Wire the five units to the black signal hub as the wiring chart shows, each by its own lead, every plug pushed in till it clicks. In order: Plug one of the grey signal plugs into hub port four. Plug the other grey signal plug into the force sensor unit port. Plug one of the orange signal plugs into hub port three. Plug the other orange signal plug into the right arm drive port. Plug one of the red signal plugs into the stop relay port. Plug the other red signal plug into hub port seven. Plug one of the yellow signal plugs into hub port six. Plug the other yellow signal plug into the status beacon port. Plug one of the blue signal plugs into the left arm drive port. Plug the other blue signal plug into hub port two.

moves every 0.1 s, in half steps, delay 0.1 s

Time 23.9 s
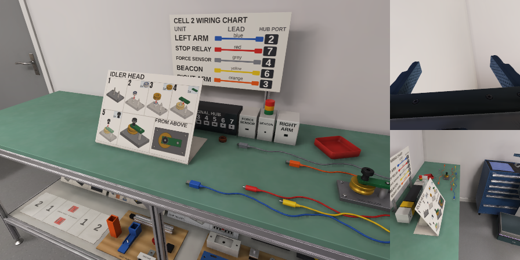C527 R563524158574507567433489574110e448474141

hold
B502500503
B506500510
B512500521
B519501532
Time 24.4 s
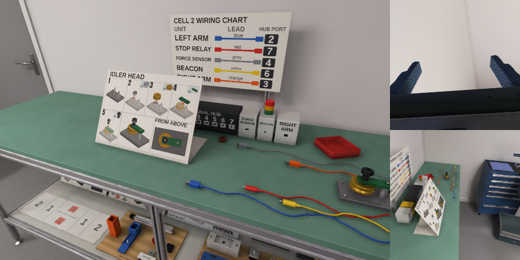C527 R564524161573507569432489573110e449474141

B525501542
R501500504 B531501550
B535502558
R499500503 B540502567
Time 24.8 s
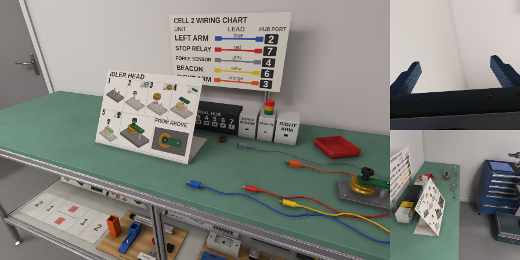C527 R565524183564507577424489564110e453474148

B544503573
B547503576
B549504581
B551504584
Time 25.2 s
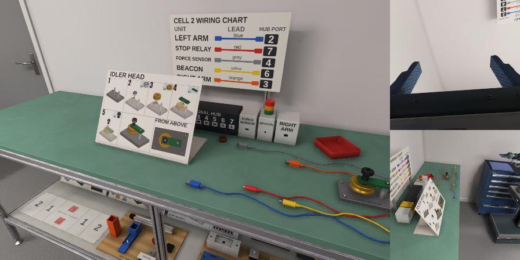C527 R560524221546507589412489546110e457474163

R499500503 B552504585
B551504584
B550504583
B549504580
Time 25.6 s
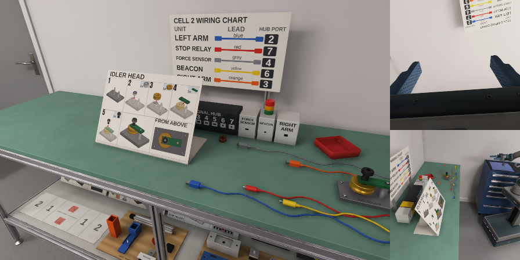C527 R544524263523507597403489524110e459474180

B547504575
B543503569
R501500497 B539503563
B534503555
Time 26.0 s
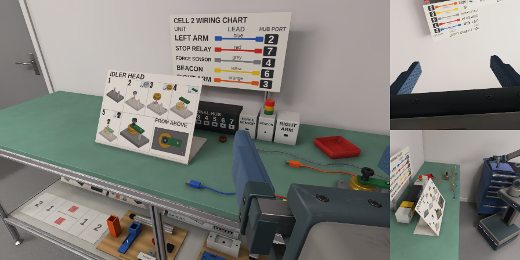C527 R523524295502507600401489502110e457474197

B529502547
B524502536
R501498497 B518501526
B511501518
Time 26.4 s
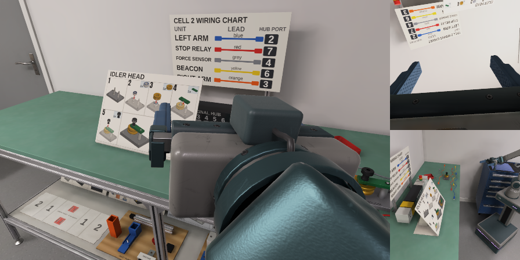C527 R507524312489507599401489489110e454474207

R503500497 B505501508
B506501499
B513501488
B525500474
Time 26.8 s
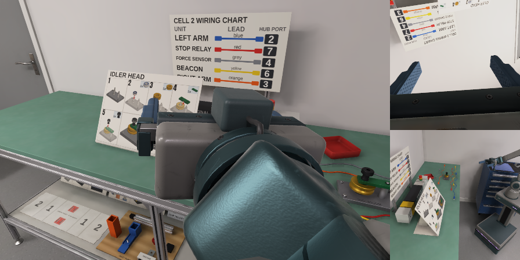C527 R504524315487507599401489488110e453474210

R499500504 B536499459
B545498447
R501500502 B553497438
B560496431
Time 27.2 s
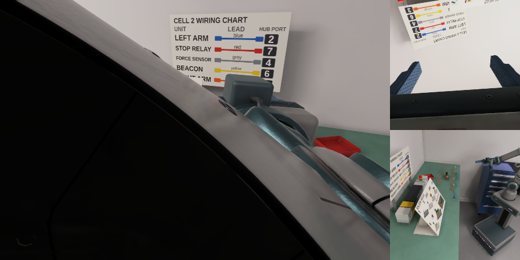C527 R511524325497507600401489498110e449474224

R503502501 B566495426
B570495423
B572494422
B571494422
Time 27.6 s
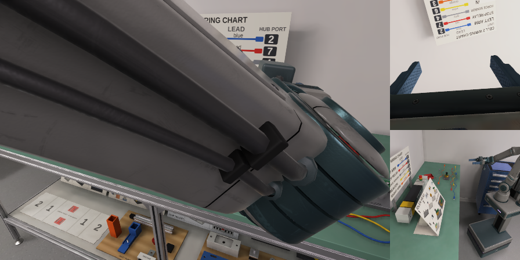C527 R527524341518507598402489518110e447474253

B569494425
B565495431
B560495438
B553496446
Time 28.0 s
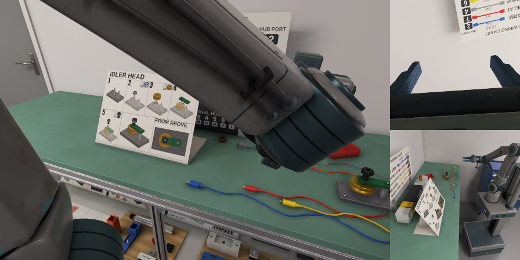C527 R547524353538507592408489538110e450474284

R499498498 B545497455
B535498467
B525498477
R499500498 B513499489
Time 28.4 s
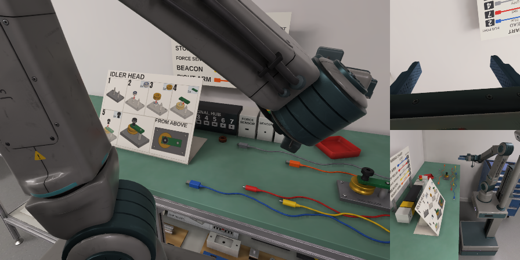C527 R560524358549507587414489550110e456474305

R498500501
hold
hold
hold
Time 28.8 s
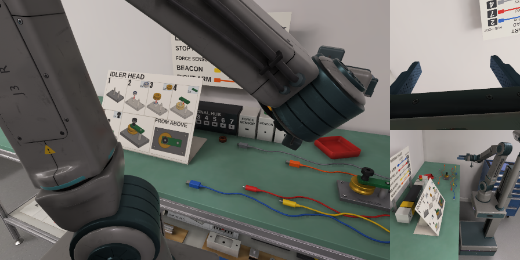C527 R561524359550507586414489550110e457474308

hold
hold
B500500500
R499500504497498497500
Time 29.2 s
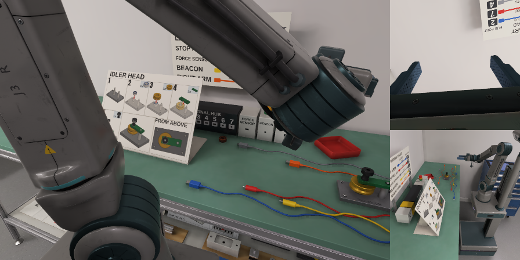C527 R561524359550507586414489551110e457474308

R495502512491494490500
R494504519484488482500
R490506526477482474500
R488508533472476467500
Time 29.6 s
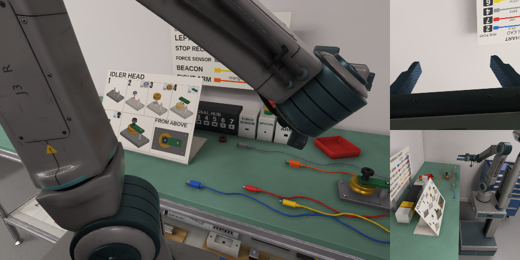C527 R560525362546510588411501546110e457474308

R483510539467472458500
R480514542465466450500
R477518545461460445500
R473520547461456437500
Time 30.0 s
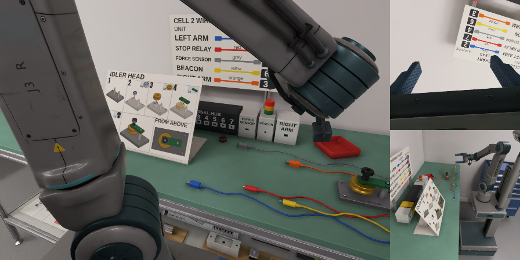C527 R556527370530519593410538521110e461473309

R471522547461450431500
R470524543461444426500
R469526542462436422500
R469528540465432419500
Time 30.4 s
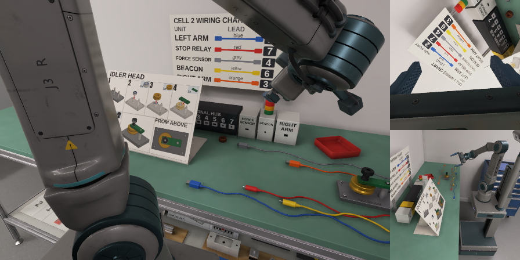C527 R550532380509536593441577476110e466473310

R470530537469428418500
R474530531473424418500
R479528526477420421500
R480528523479418423500
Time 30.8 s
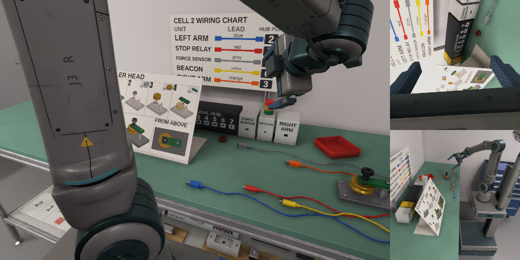C527 R545538387489556582513583446110e472473312

R483526520482418426500
R488524516486418431500
R494520515488418437500
R498518513490422442500
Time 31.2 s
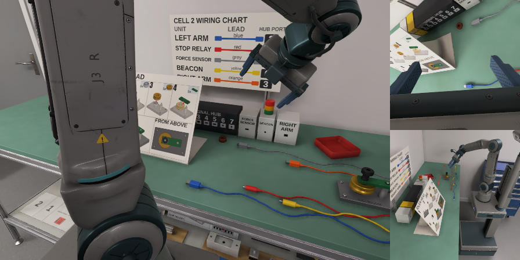C527 R542544391479573565578552466110e478473315

R500516513492426448500
R502512512491432454500
R506510511493440460500
R505506509493448466500
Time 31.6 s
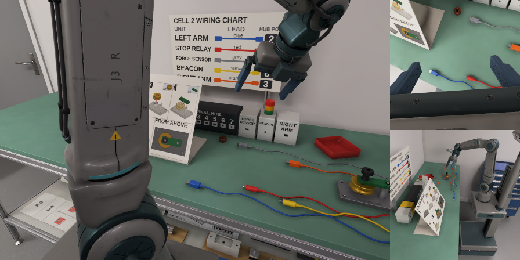C527 R542547393478585548597519512110e483474318

R504504507495456472500
R504504505495464478500
R504504505498474486500
R503502503499484492500
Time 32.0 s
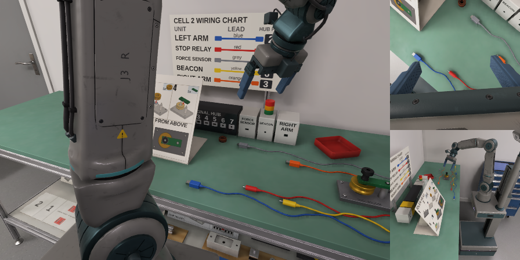C527 R543548395481590539592502540110e485474321

R501500502499494496500
hold
hold
hold
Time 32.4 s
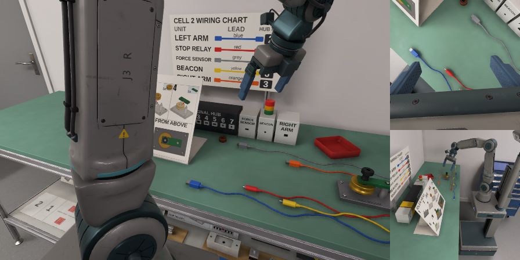C527 R543548395481591538590500544110e485474321

R496502508503496501460
R489504518503490503460
R478510537506482506460
R468514550507474508470
R462516563509468510500
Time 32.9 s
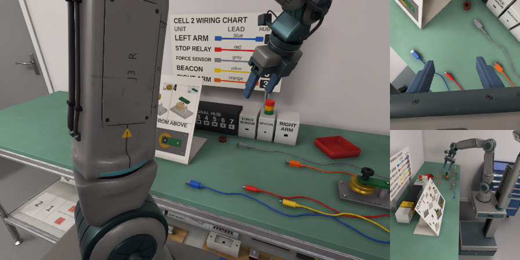C527 R541549399477589538586501550066e487475323

R459516568512464511500
R457518569512464511500
R455518569510464511500
R457518569510464511500
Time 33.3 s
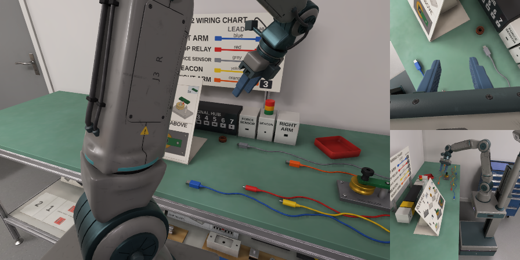C527 R532552412461584537571502570044e496478330

R457518569511464513500
R460516565511466513500
R460516559507470516500
R465514547498480520500
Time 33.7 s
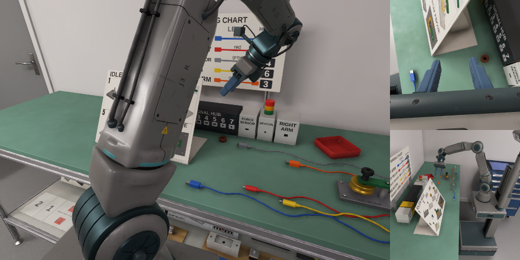C527 R524556426445578531551502586044e505484341

R469510535489490525500
R473506526484498528500
R477506520479504532500
R478506518476506531500
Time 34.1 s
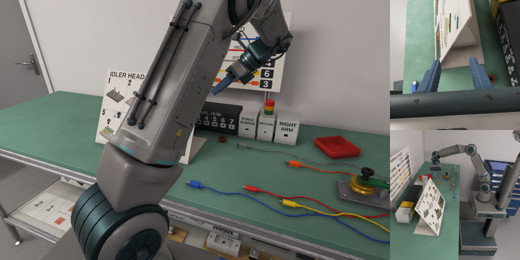C527 R517558434430568521541515590044e513491351

R478504518476506531500
R478502518478504530500
R482502516480504528500
R487502513485504519500
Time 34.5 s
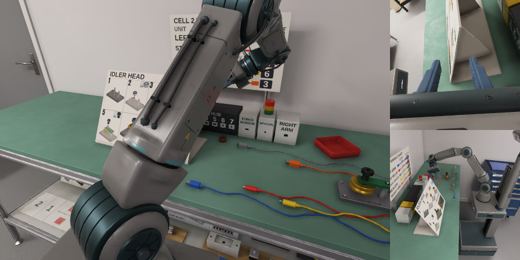C527 R513558438417554513538538584044e519499358

R492502507491502511500
R494500502496502506500
hold
hold
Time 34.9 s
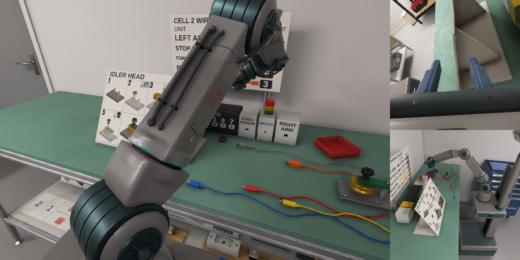C527 R511559439412547511536549580044e521503361

hold
R494504502
R484508501
R470516504
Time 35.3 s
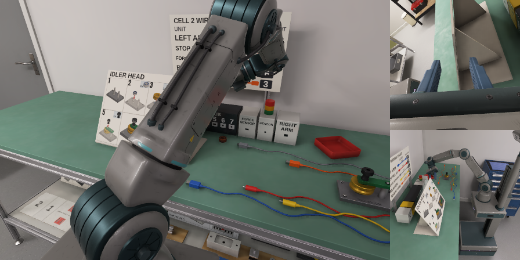C527 R510559440412547511536549580044e521503361

R461520504500498500500
R458524505
R455524504
R457522503
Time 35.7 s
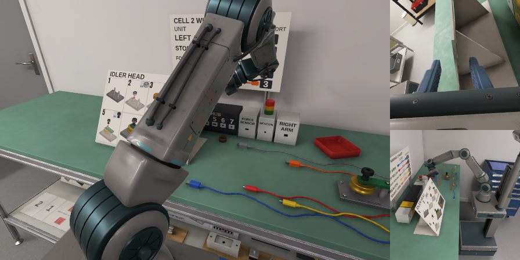C527 R503563440412546510535549580044e519502362

R461520504
R472514505
R482510504
R492504501
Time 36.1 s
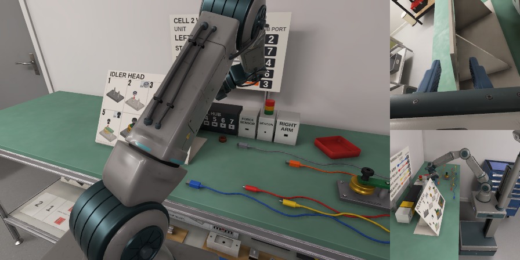C527 R495567441412546510535549580044e517501362

hold
hold
hold
R500500500500500500460
R500500500500500500460
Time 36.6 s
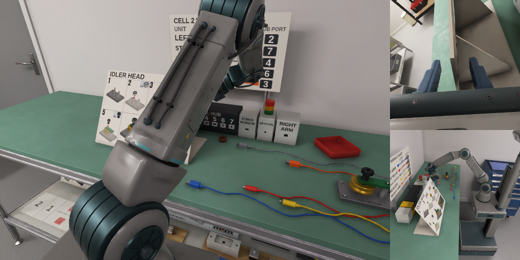C527 R494568441412546510535549580044e517501363

R500500500500500500469
hold
hold
hold
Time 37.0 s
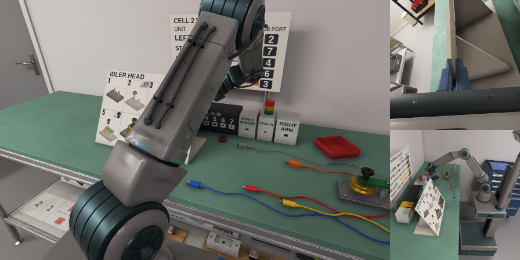C527 R494568441412546510535549580003e517501363

R496500501
R489500504
R474500511
R459500516
R444498522
